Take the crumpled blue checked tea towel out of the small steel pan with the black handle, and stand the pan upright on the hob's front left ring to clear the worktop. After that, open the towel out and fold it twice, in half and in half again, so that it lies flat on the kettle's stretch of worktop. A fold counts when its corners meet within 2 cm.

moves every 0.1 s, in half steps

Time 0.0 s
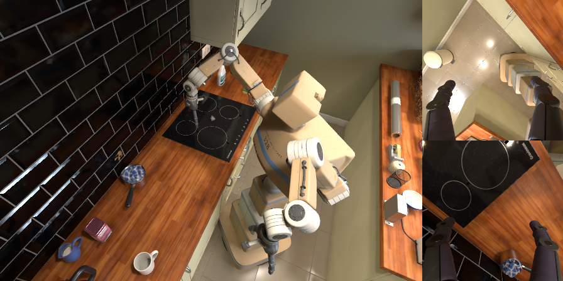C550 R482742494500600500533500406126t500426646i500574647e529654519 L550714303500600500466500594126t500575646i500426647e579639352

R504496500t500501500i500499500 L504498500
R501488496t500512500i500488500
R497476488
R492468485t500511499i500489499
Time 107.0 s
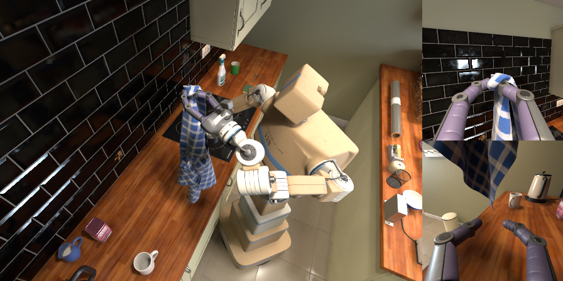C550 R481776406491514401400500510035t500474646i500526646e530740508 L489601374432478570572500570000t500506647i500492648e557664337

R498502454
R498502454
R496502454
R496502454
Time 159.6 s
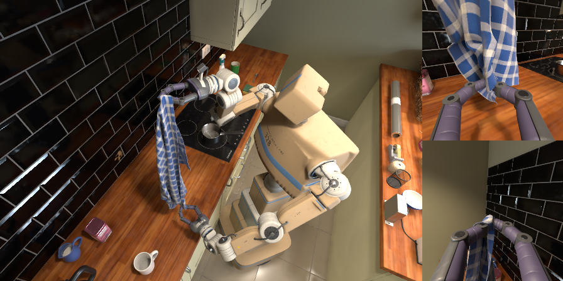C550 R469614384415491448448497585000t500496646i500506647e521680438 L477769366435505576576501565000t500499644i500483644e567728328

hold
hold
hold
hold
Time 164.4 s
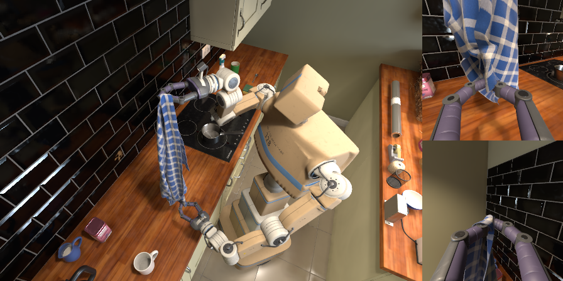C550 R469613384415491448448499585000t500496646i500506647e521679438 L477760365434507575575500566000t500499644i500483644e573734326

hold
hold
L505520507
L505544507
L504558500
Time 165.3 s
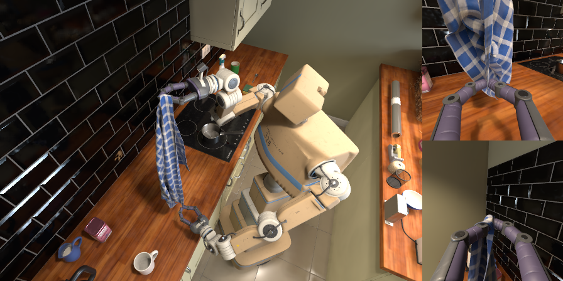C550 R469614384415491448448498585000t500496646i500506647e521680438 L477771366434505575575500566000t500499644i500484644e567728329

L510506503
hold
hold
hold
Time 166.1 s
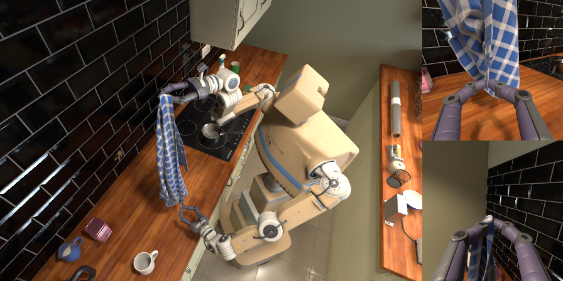C550 R469614384415491448448498585000t500496646i500506647e521680438 L477771366434506575575501566000t500499644i500484644e567729329

hold
hold
hold
hold
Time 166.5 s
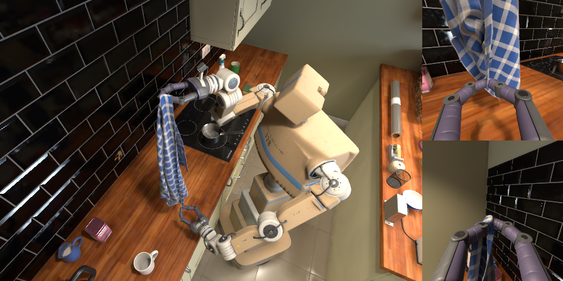C550 R469614384415491448448498585000t500496646i500506647e521680438 L477771366434506575575501566000t500499644i500484644e567729329

hold
L508488503
L508470503499498494500
L509456505e510504483
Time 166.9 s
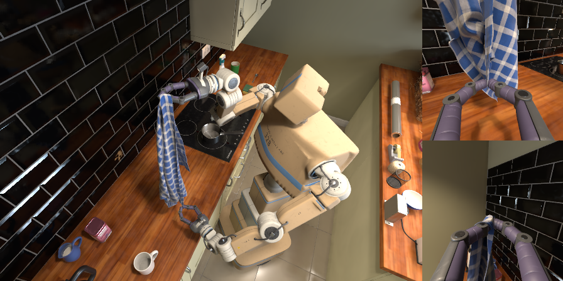C550 R469613384415490448448498585000t500496646i500506647e521680438 L476768366433507574574500567000t500499644i500484644e567728328

L511450509500502498500e524524485
L511450505500502498500e529532490
L510454501e522526497
L506470503e508512499
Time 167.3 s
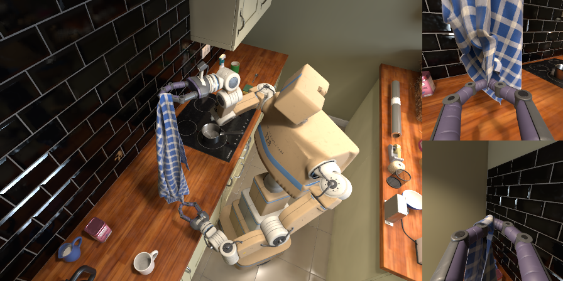C550 R470613384415490448448499585000t500496646i500506647e521679438 L477760366434508575575499566000t500499644i500484644e573734326

L505486505e498500498
Le494494499
L504494503
hold
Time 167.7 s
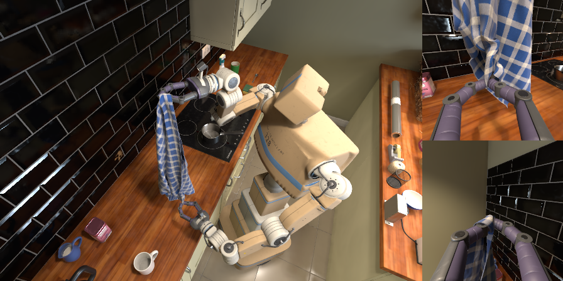C550 R469613384415491448448499585000t500496646i500506647e521679438 L477759366434508575575499566000t500499644i500484644e573735326

hold
hold
L507494505
hold
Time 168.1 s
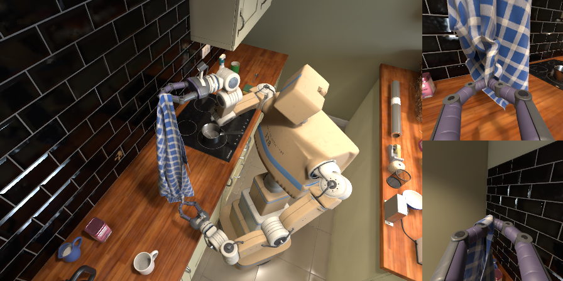C550 R469613384415491448448499585000t500496646i500506647e521679438 L477759366434508575575499566000t500499644i500484644e574735326

hold
hold
hold
hold
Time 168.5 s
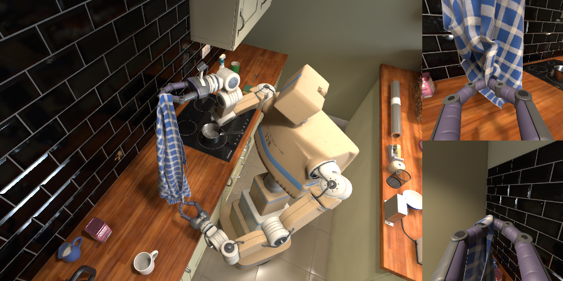C550 R469613384415491448448499585000t500496646i500506647e521679438 L477758366434508575575499566000t500499644i500484644e574736326

hold
hold
hold
hold
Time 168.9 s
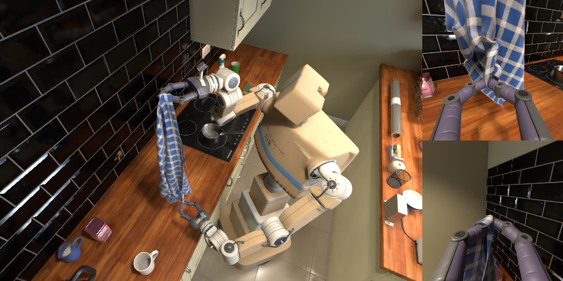C550 R469613384415491448448499585000t500496646i500506647e521679438 L477758366434508575575499566000t500499644i500484644e574736326

hold
hold
Li500530485
Lt500491494i500521491
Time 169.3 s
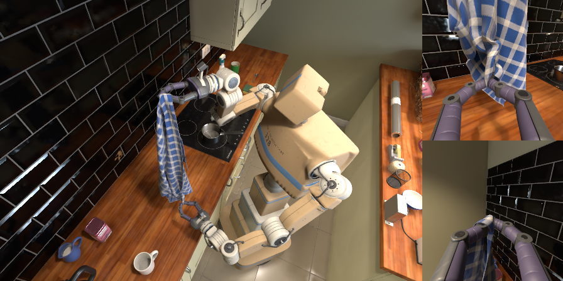C550 R469613384415491448448499585000t500496646i500506647e521679438 L477758366434508575575499566000t500499644i500484644e574736326

Lt500513501i500503499
Lt500522502i500490502
Lt500528502i500486503
Lt500522502
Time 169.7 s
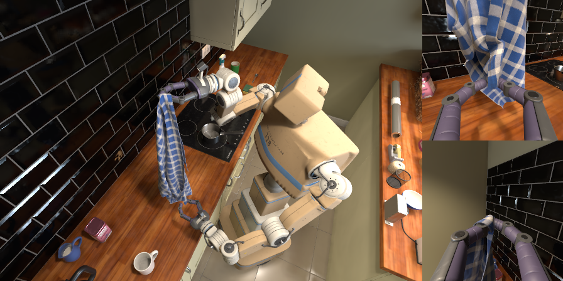C550 R469613384415491448448499585000t500496646i500506647e521679438 L477758366434508575575499566023t500519645i500479646e574736326

Lt500511500i500493501
Lt500503500
Lt500499500
hold
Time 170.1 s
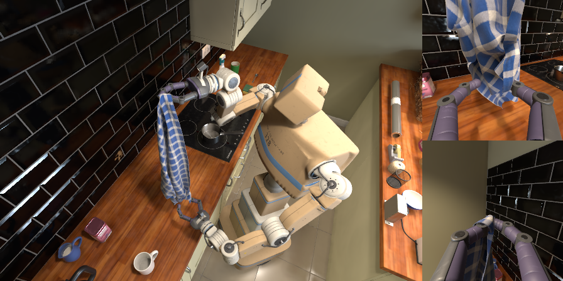C550 R469613384415491448448499585000t500496646i500506647e521679438 L477758366434508575575499566041t500529646i500472647e574736326

hold
hold
L519490490
L531484474
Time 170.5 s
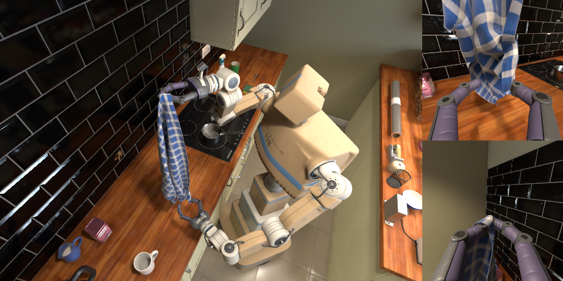C550 R469613384415491448448499585000t500496646i500506647e521679438 L478758365434508575575498566040t500528646i500472647e575737326

L538482465
L540482465
L538482467
L536482467e529504470
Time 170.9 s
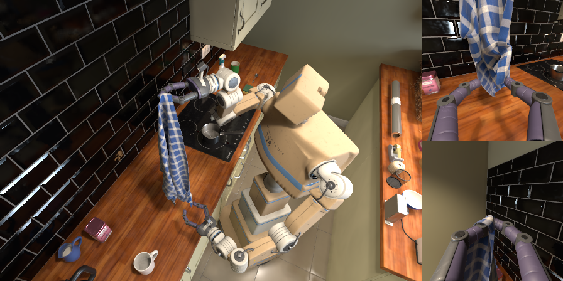C550 R470613384415491448448499585000t500496646i500506647e521679438 L486755357434508575575499566040t500528646i500472647e582741322

L533484470e528498464
L531484474e524496467
L520490485e512494480
hold
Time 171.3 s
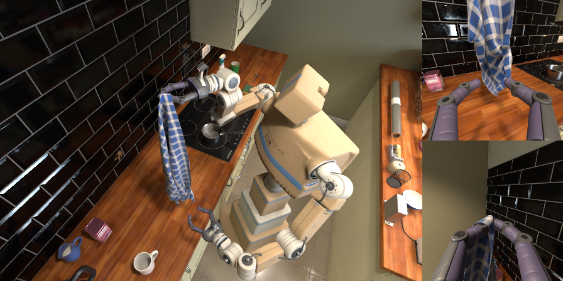C550 R470613384415491448448499585000t500496646i500506647e521679438 L491753351434508575575499566040t500528646i500472647e588742316

hold
hold
hold
hold
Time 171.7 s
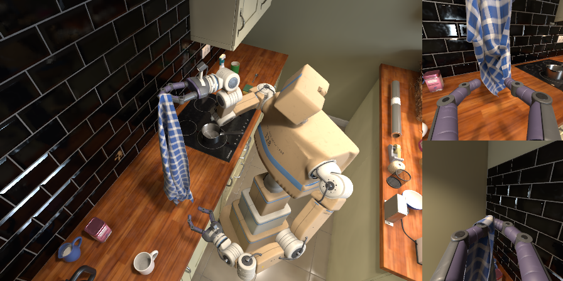C550 R469613384415491448448499585000t500496646i500506647e521679438 L491753351434508575575499566040t500528646i500472647e588741316

hold
L500496504
hold
hold
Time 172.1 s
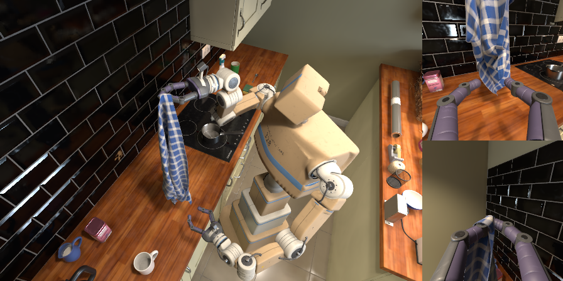C550 R470613384415491448448499585000t500496646i500506647e521679438 L491753351434508575575499566040t500528646i500472647e588741316

hold
hold
hold
hold
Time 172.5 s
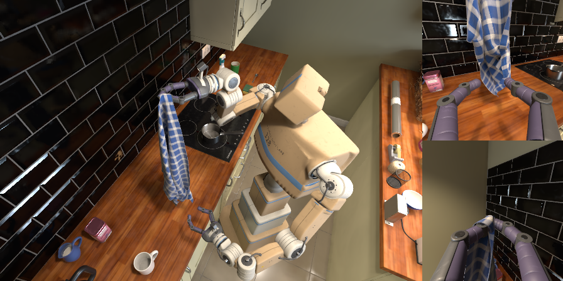C550 R470613384415491448448499585000t500496646i500506647e521679438 L491753351434508575575499566040t500528646i500472647e588741316

hold
hold
hold
hold
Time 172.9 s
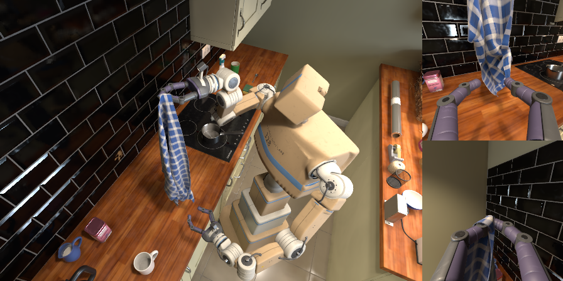C550 R469613384415491448448499585000t500496646i500506647e521679438 L491753351434508575575499566040t500528646i500472647e588741316

hold
hold
hold
hold
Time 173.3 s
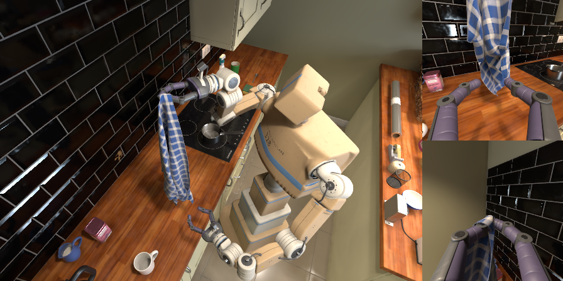C550 R469613384415491448448499585000t500496646i500506647e521679438 L491753351434508575575499566040t500528646i500472647e588741316

hold
hold
hold
hold
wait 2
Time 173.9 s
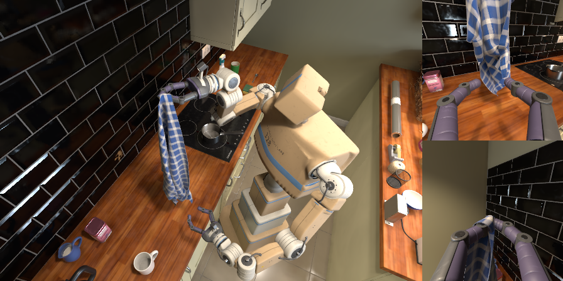C550 R469613384415491448448499585000t500496646i500506647e521679438 L491753351434508575575499566040t500528646i500472647e588741316

hold
hold
hold
hold
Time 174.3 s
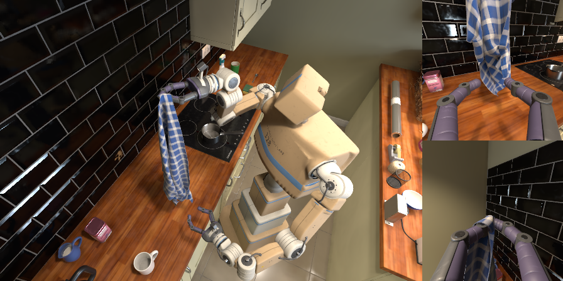C550 R469613384415491448448499585000t500496646i500506647e521679438 L491753351434508575575499566040t500528646i500472647e588741316

hold
hold
hold
hold
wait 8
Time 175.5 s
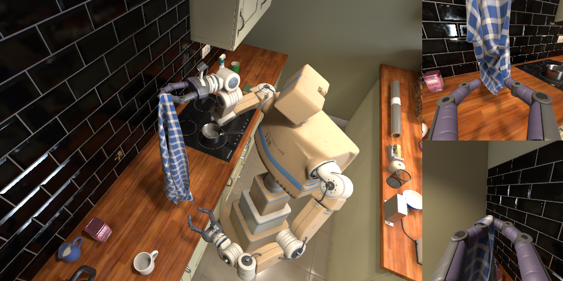C550 R469613384415491448448499585000t500496646i500506647e521679438 L491753351434508575575499566040t500528646i500472647e588741316

Re496504502
Re486504518
Re481504525
Re483500524 L502496504
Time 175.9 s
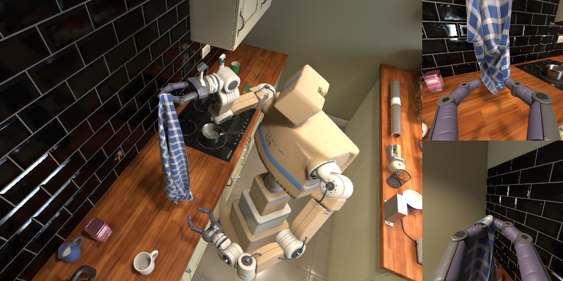C550 R469613384415491448448499585000t500496646i500506647e519680441 L491753351434508575575499566040t500528646i500472647e588742316

Re485498522
Re485496524
Re488492520
Re490486519
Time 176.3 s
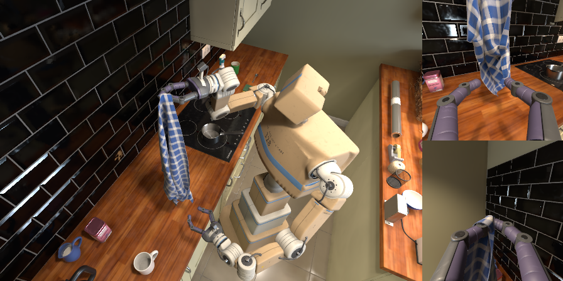C550 R470613384415490448448499585000t500496646i500506647e516678446 L491753351434508575575499566040t500528646i500472647e588741316

Re492484519
Re493478521
Re495472521 Lt500499500i500501500
R503496506500494500500e495478521 L507496507t500497499i500504499
